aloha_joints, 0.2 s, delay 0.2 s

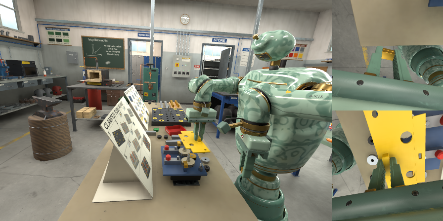R joints 97 -9 -85 75 -131 117 131, 439 118 992, -1 0 -100, 100 6 -1, 11. L joints 129 75 -121 133 127 -103 72, 358 323 986, -1 1 -100, -26 -96 -1, 21. Torso joints 302. Base. Camera 633 683 1264, -9 -96 -27, -100 8 5
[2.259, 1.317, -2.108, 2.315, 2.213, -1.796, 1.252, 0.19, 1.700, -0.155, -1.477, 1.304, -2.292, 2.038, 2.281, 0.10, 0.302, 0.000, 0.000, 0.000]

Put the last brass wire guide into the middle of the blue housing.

[2.259, 1.319, -2.107, 2.316, 2.213, -1.796, 1.251, 0.00, 1.659, -0.194, -1.488, 1.265, -2.327, 2.011, 2.362, 0.00, 0.302, 0.000, 0.000, 0.000]
